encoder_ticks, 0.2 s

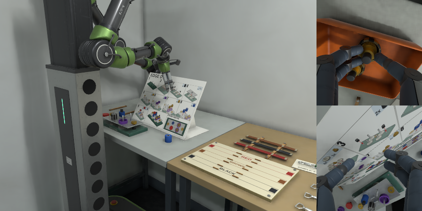R joints 1 -41 138 35 -57 116, 320 -172 228, 29 -1 -96, -63 -76 -18, 51, tips 0 -35 145, 12 33 146, -12 33 147. L joints -1 28 43 37 -70 84, 606 160 40, -1 9 -100, 11 -99 -9, 19, tips 0 17 143, 12 -19 145, -12 -18 145. Torso joints 791. Base. Camera -686 -1025 500, 71 65 -28, 68 -74 -1
2059,1586,3616,2450,1394,3370,51,0,-35,145,12,33,146,-12,33,147,2035,2366,2532,2472,1252,3006,19,0,17,143,12,-19,145,-12,-18,145,791,0,0,2048

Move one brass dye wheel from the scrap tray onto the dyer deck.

2059,1586,3616,2450,1394,3371,51,0,-34,145,12,34,147,-12,33,147,2035,2366,2530,2472,1254,3005,26,0,23,145,12,-22,147,-12,-22,147,791,0,0,2048
